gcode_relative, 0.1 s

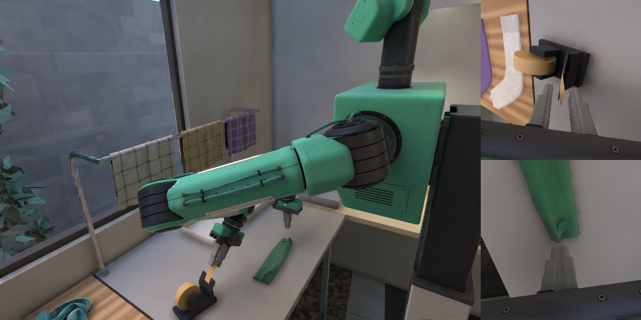R 383 -89 91, -1 -1 -100, 100 1 -1, 0. L 465 268 123, 13 60 -79, -17 -77 -61, 21. Base. Camera -40 773 730, 56 -75 -34, -81 -58 -5

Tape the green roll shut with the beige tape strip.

T1 G91 G1 X0.0 Y0.0 Z0.0 A0.0 B0.0 C0.0 S2.4
T2 G91 G1 X0.0 Y0.0 Z0.0 A0.0 B0.0 C0.0 S14.3
